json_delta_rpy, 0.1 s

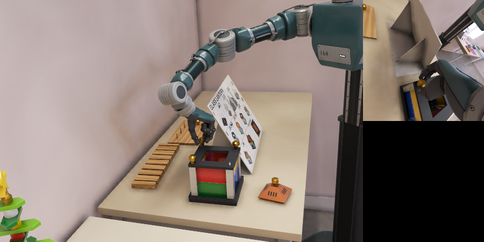R 576 -141 165, 0 0 -100, -100 0 0, 17, tips 14 29 124, 23 62 125, 6 62 125, -10 43 56, -22 41 51. Base. Camera 1222 891 714, -45 -81 -36, -85 51 -9

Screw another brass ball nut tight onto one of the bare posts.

{"arm": {"grip": 0.02}}
